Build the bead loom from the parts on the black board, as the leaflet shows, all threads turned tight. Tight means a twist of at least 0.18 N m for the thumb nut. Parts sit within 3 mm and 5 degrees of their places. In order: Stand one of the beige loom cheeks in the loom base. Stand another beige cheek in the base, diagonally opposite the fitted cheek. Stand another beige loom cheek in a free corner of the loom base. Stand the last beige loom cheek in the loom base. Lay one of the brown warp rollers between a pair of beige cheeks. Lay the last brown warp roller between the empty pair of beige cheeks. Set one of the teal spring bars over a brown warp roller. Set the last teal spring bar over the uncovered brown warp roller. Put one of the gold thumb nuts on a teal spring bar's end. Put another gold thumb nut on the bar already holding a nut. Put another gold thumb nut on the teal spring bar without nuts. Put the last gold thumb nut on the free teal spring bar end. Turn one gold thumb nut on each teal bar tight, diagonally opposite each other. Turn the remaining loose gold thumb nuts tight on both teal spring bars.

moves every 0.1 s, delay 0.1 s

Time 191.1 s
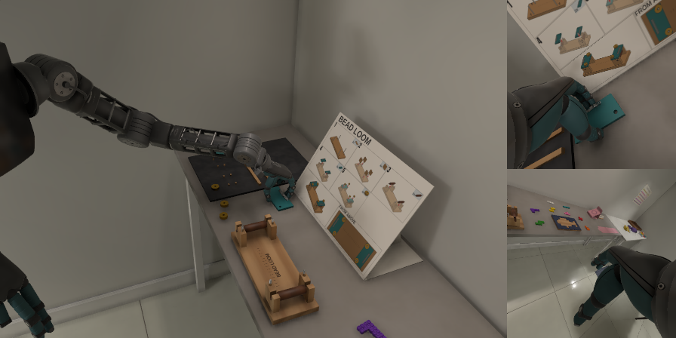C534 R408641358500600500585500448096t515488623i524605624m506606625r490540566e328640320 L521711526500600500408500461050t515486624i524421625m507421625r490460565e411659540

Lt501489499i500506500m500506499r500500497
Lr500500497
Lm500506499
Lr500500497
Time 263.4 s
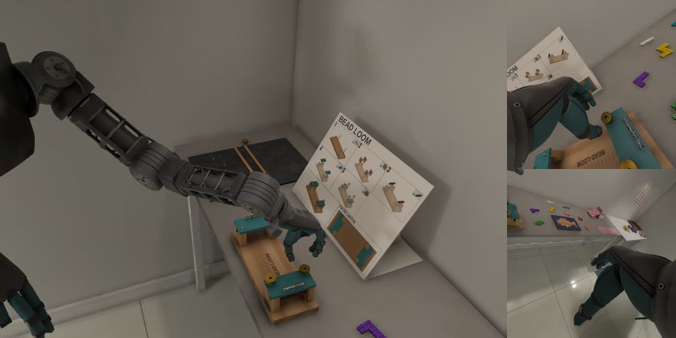C534 R408641357500600500585500448096t515488623i524605624m506606625r490540566e327640320 L530682436503600498407502463043t515482624i524424625m506425625r490460566e436655482

L488501555500491501500e490513538
L488504555500491501500
L488504556501491500500
L488505556501491500500
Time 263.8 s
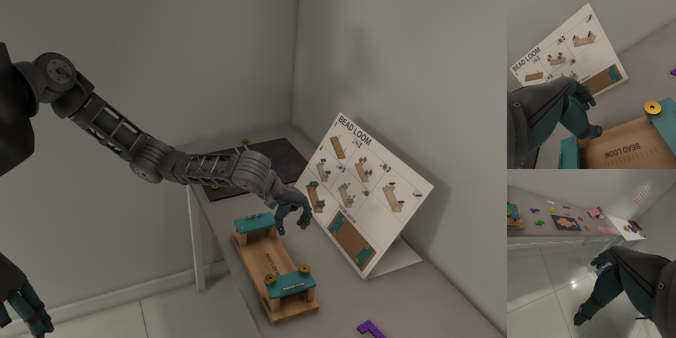C534 R408641358500600500585500448096t515488623i524605624m506606625r490540566e327640320 L524682462503600498413501450043t515482624i524424625m506424625r490460566e430662501

L489505556500490501500
L489504555500490501500
L489503556501491500500
L488504556501491500500
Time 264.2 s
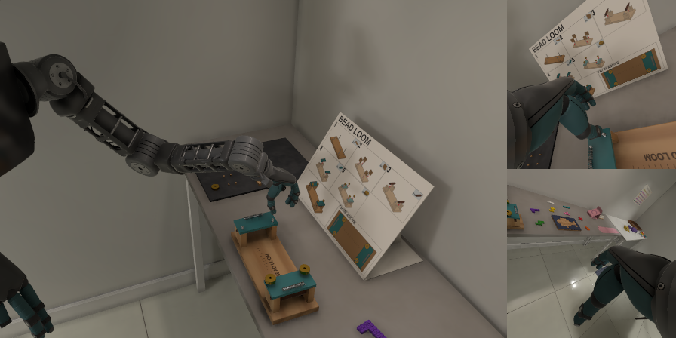C534 R408641358500600500585500448096t515488623i524605624m506606625r490540566e327640320 L519684485503600499421501439043t515482624i524424625m506424625r490460566e422665514

L488505556500490501500
L489504555500490501500
L489504555500491501500e483499527
L488504556501491500500
